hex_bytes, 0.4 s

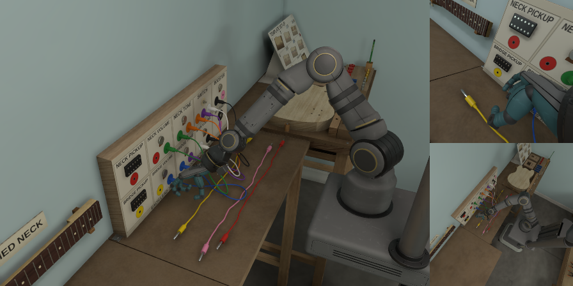R -94 719 836, -16 94 -32, -98 -10 19, 24, tips 13 14 91, 13 65 92, 5 36 62. Base. Camera 797, -1 53 84, 100 2 0

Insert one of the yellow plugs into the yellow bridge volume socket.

8277D49257C59B1A54B42800800800800800800800800800800800800
